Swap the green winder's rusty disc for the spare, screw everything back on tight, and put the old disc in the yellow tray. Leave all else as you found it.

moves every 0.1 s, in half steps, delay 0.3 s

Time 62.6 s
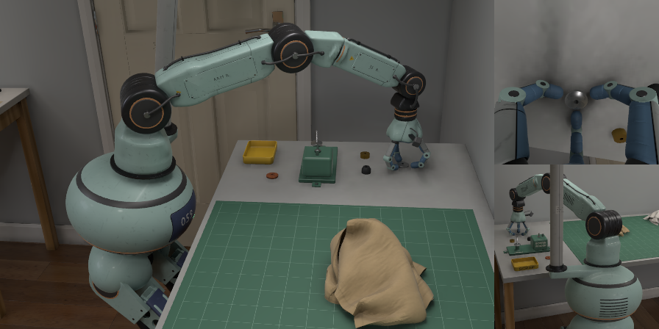C526 R602696634500600500408500539043t500470632i526515632m474514632e524601615

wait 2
R499500502t500502500i496498500m504498500
Rt500510500i490494500m510494500
Rt500512500
Rt500503499i499499499m502499499
Rt500502498i498498497m503499497
Rt500503496i495497495m505497495
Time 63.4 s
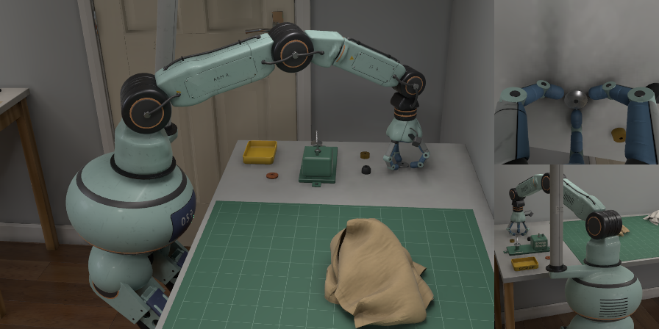C526 R602695634500600500408500539037t500473633i523513632m477513633e524601615

hold
Rt500505498i494497497m505496497
Ri495497498
hold
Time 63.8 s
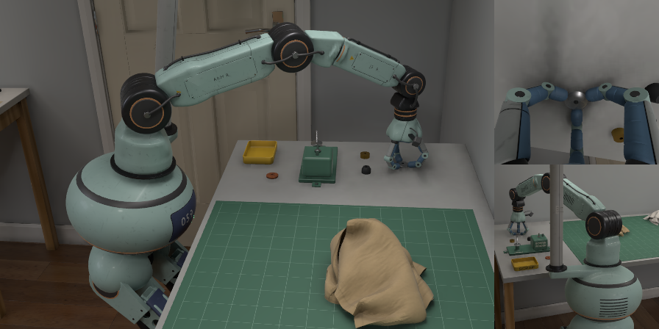C526 R602695634500600500408500539029t500477632i520511631m481511631e524601615

hold
R500484500
R497464500
R482446506500496500500
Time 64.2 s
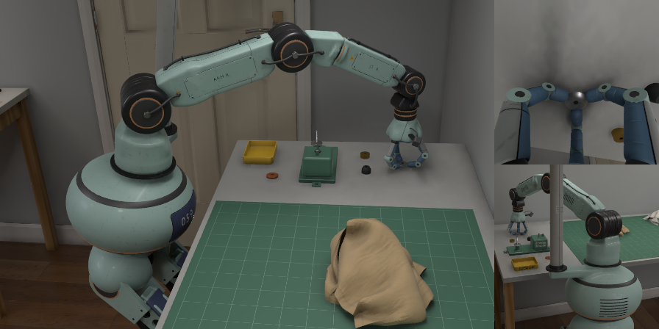C526 R602695634500600500408500539028t500478632i519511631m481511631e524601615

R462436515500492500500
R436444527500486500500
R414462535499482502500
R404470537499482502500
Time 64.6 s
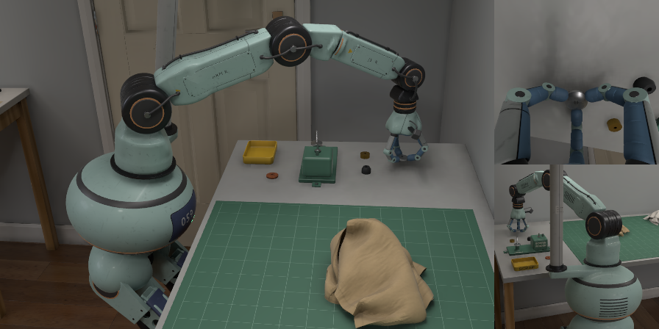C526 R601689634500600500407500538028t500478632i519511631m481511631e522595614

R401472537499480502500
R403472539499480502500
R404472537500480503500
R404472537502480501500
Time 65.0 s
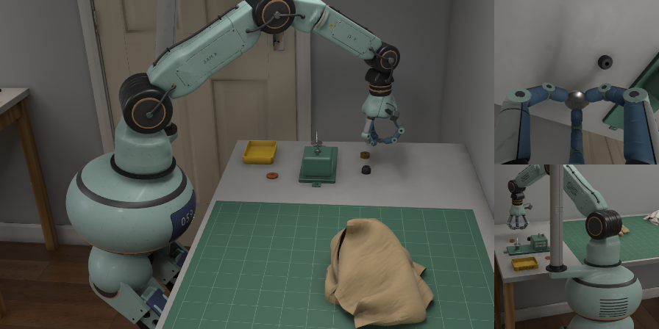C526 R584679641501600500404501526028t500478632i519511631m481511631e512574616

R404472537502480501500
R410478537500482503500
R419488531499484502500
R448508522499488502500
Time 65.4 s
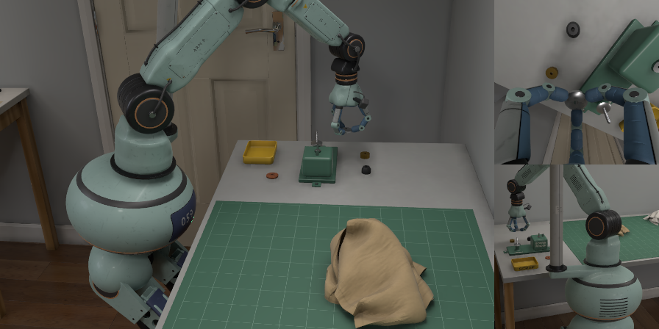C526 R559672651501600500400501509028t500478632i519511631m481511631e496557617

R477524509
R496520502
R500508500502500501500
hold
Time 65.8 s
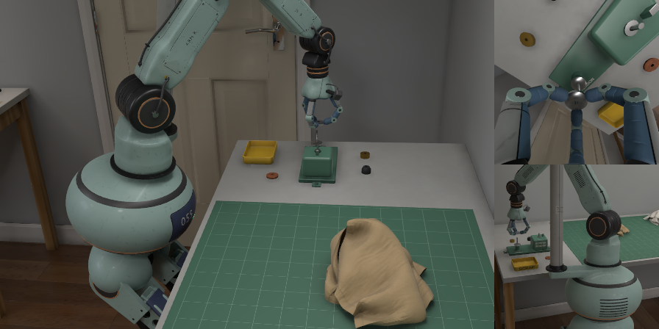C526 R545671656501600499400501498028t500478632i519511631m481511631e491553619

hold
hold
R501502498
R501506498
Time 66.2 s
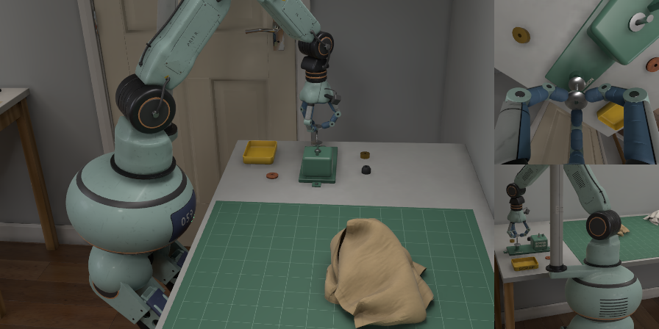C526 R544673656500600500400500498028t500478632i519511631m481511631e491553619

R500508500
R500510500
R500510500
R500510500
R500510500
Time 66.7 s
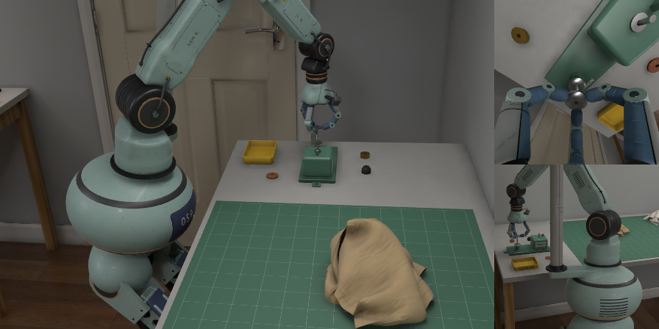C526 R545674656500600500400500498028t500478632i519511631m481511631e492554619

R500510500
R500510500
R500512500
R500510500
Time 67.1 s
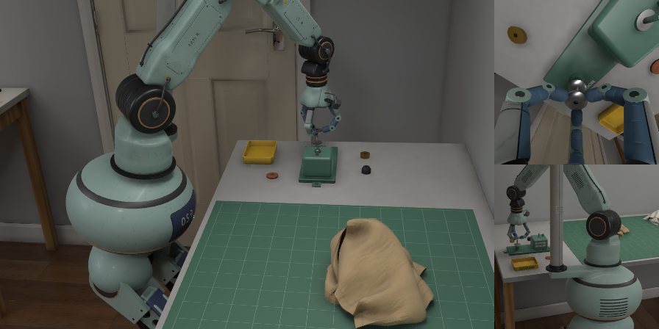C526 R545676656500600500400500498028t500478632i519511631m481511631e493555619

R501510498
R501510498
R500510500
R500510500
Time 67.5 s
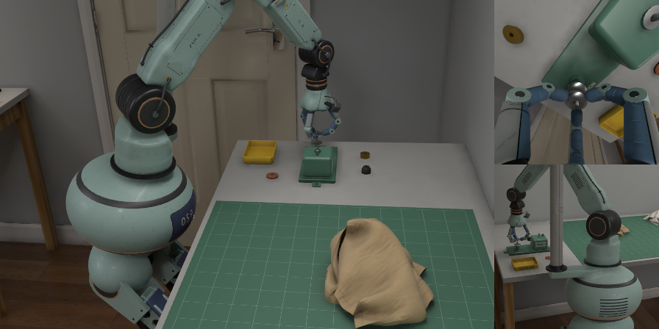C526 R545679656500600500400500498028t500478632i519511631m481511631e494556620

R500510500
R500510500t500505497i495498498m505497498
R500510500
R500510500
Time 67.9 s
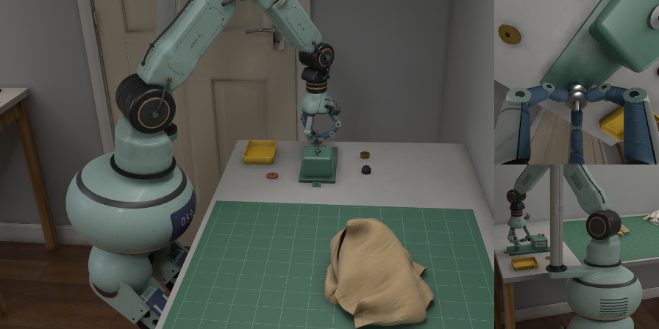C526 R545681656500600500400500498028t500478632i519511631m481511631e495557621

R500508500
R500504500
hold
hold
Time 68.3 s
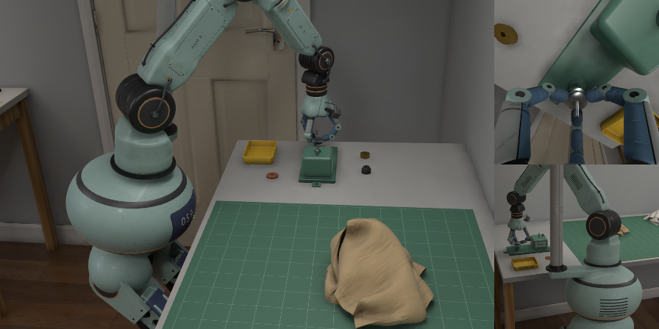C526 R545683656500600500400500498028t500478631i519512631m481511632e496558621

Rt500502499i497498499m503498499
Rt500500501i499500500m501500500
Rt500498500i502501500m498501500
Rt500497500i503502500m497502500
hold
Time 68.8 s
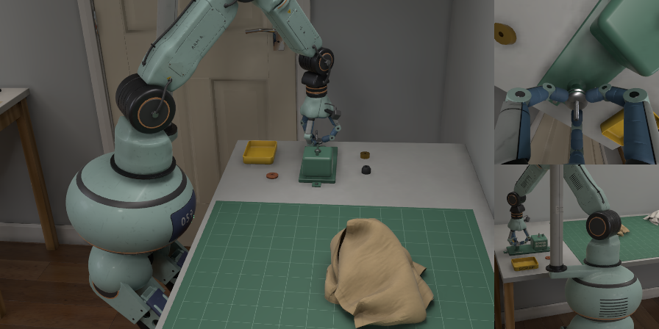C526 R545684656500600500400500498028t500478631i519512631m481512632e496558621

hold
Rt500498500i501500500m499500500
Rt500498501i501500501
R500492500m499500501
R500476500i501500501
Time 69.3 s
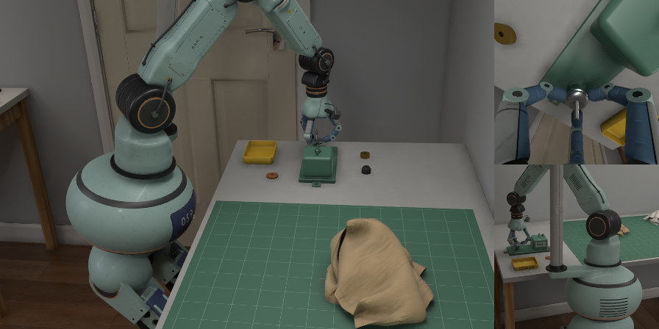C526 R545684656500600500400500498035t500475632i522514632m478513632e496558621

R500454500
R501432498
R516436484500506500500
R542470459500514500500
